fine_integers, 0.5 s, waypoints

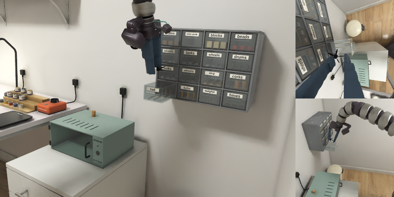R 753 278 451, 24 24 -94, -66 -67 -34, 36. Camera 484 -635 585, 26 93 -25, 96 -26 5
75344,27826,45067,-26036,10697,-1830,3645

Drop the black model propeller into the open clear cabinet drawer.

76310,27464,44813,-25977,10739,-1893,3309
